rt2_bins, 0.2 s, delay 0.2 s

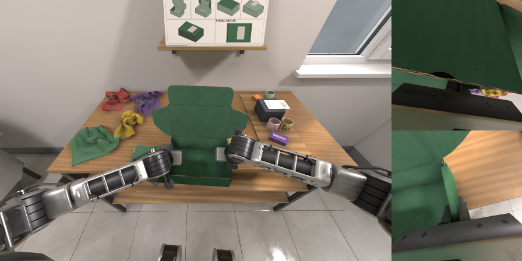R 426 -102 27, 39 0 -92, 0 -100 0, 10. L 433 134 39, 66 5 -75, -8 100 0, 2. Base. Head 4 47. Camera 117 5 528, 68 5 -73, 7 -100 0

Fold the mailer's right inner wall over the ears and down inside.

0 128 128 132 128 128 128 223 128 128 128 128 128 128 255 128 128 128 128 128
